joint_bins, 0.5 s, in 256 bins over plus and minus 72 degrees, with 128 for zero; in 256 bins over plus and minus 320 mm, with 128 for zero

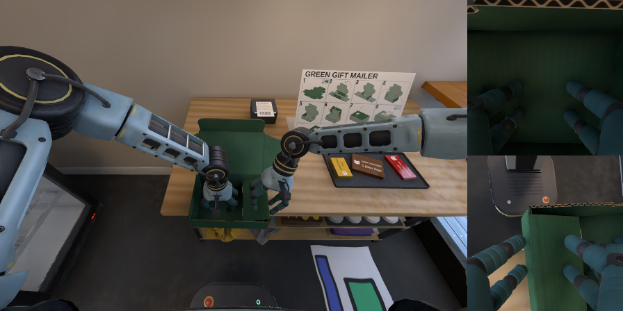R joints 105 39 -126 109 -58 56 145, 362 -91 871, -31 30 -90, 12 95 27, 40, tips 19 -28 131, 19 28 131, -19 29 131, -19 -28 131. L joints 111 9 -136 106 -77 45 172, 388 45 818, 0 0 -100, 2 100 0, 43, tips 19 30 131, 19 -30 131, -19 -31 131, -19 30 131. Torso joints 684. Base. Head 0 50. Camera 127 -1 1380, 64 0 -77, 0 -100 0

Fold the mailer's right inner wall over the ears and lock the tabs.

114 102 130 92 144 163 119 91 128 128 128 128 128 128 128 127 128 128 128 128 128 128 128 128 128 128 128 117 128 128 128 128 128 128 128 128 128 128 128 128 128 128 128 128 128 128
